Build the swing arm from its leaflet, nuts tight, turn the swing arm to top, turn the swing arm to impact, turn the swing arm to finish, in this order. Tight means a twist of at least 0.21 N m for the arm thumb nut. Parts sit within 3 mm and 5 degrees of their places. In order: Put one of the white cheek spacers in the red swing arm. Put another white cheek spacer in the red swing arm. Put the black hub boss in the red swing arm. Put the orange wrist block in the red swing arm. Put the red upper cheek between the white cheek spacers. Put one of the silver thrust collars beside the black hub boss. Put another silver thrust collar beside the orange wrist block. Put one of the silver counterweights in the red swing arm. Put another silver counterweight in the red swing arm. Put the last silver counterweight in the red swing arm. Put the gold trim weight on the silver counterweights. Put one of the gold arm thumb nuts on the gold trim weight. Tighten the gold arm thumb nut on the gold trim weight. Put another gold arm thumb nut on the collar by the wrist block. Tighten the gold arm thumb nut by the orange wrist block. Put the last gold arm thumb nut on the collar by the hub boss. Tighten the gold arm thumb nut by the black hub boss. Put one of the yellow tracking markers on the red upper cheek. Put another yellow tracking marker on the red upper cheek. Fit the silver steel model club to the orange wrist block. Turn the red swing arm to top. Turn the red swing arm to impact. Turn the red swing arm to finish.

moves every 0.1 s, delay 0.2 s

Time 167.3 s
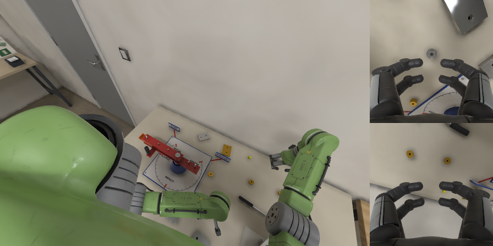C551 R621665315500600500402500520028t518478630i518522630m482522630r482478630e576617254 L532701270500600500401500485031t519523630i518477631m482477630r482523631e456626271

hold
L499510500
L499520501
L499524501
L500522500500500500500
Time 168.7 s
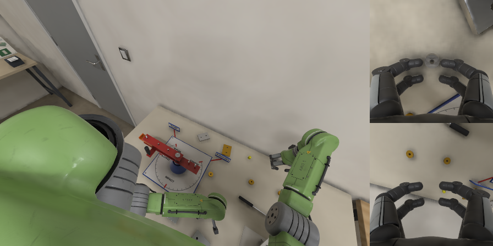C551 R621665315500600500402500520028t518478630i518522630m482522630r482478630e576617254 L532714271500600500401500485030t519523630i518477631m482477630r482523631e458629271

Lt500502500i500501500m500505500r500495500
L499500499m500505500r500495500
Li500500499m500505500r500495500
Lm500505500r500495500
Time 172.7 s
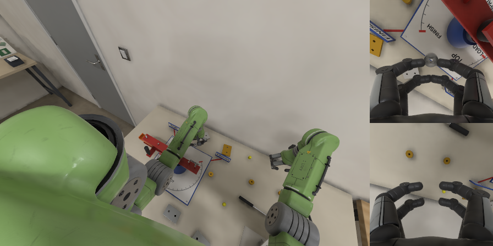C551 R621665315499600500402499520028t518478630i518522630m482522630r482478630e576617254 L512676358501600500401501485019t519517631i518481630m482494631r482505631e476621290

L447488518
L446489515
L445489512
L445488509
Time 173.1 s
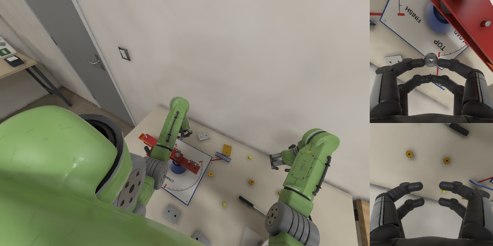C551 R621665315499600500402499520028t518478630i518522630m482522630r482478630e576617254 L490671366501600499401500485019t519517631i518481630m482494631r482505631e471620293

L445488507
L444489505
L444488504t500491495i500512495m500512493
L445488502
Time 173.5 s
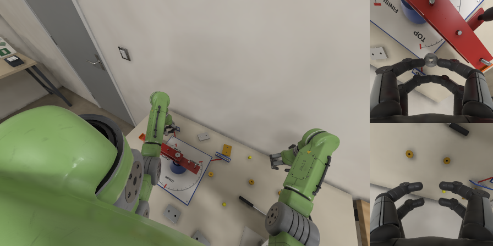C551 R621665315500600500402500520028t518478630i518522630m482522630r482478630e576617254 L470667370501600499401500485019t519517631i518481630m482494631r482505631e468619294

L449489500
L457493499
L471500499
L484506499
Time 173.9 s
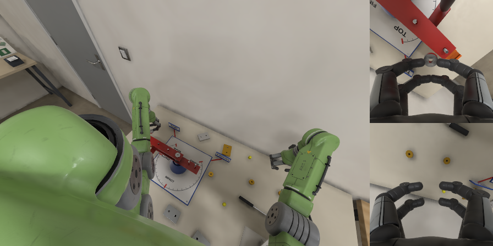C551 R621665315500600500402500520028t518478630i518522630m482522630r482478630e576617254 L447663371501600499401501485019t519516631i518481631m482494631r482505631e461617297

L494505499
hold
hold
hold
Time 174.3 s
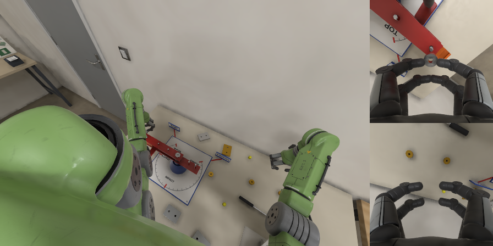C551 R621665315500600500402500520028t518478630i518522630m482522630r482478630e576617254 L442664371500600499401500485019t519516631i518481631m482494631r482505631e460617297

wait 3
L501499499
hold
hold
L500499498
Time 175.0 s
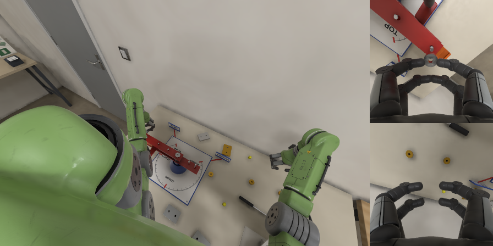C551 R621665315500600500402500520028t518478630i518522630m482522630r482478630e576617254 L443664371500600499401500484019t519516631i518481631m482494631r482505631e460618297

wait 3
Li501513493
hold
hold
L500499498
L500499495501500500500
L500499493
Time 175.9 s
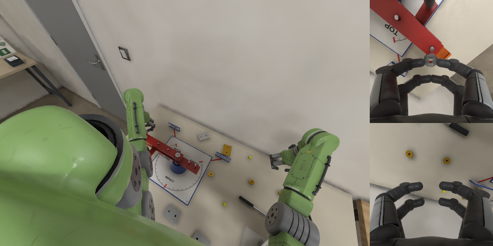C551 R621665315500600500402500520028t518478630i518522630m482522630r482478630e576617254 L443664370500600499401500484019t519516631i518481631m482494631r482505631e460618297

L500499493501500500500
L500499493
L500500493501500500500
L500501494
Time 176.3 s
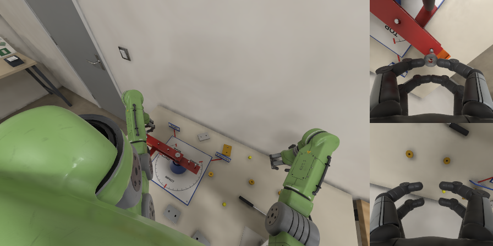C551 R621665315500600500402500520028t518478630i518522630m482522630r482478630e576617254 L443664368500600501401500484019t519516631i518481631m482494631r482505631e460618294

L499502496
L499504497
L500505498
L500505498
